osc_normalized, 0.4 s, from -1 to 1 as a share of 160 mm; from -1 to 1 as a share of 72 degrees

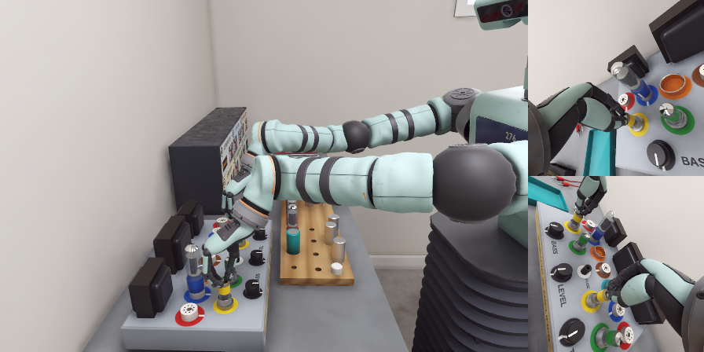R 680 7 132, 0 1 -100, 82 57 1, 0, tips 13 36 103, 18 46 105, 3 46 105. L 686 216 118, 1 0 -100, -87 -50 -1, 4, tips 13 -31 105, 17 -48 106, 3 -49 106. Base. Camera 579 711 494, 5 -94 -35, -100 -4 -3

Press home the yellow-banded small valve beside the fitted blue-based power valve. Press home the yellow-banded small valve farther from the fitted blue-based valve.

[0.006, 0.001, -0.150, 0.000, 0.000, 0.000, 0.91, -0.006, -0.053, 0.025, 0.001, 0.025, 0.015, 0.000, 0.021, 0.012, 0.003, -0.001, 0.065, 0.000, 0.000, 0.000, 0.93, 0.000, 0.000, 0.000, 0.001, 0.010, -0.004, 0.000, 0.000, 0.000, 0.000, 0.000, 0.000]
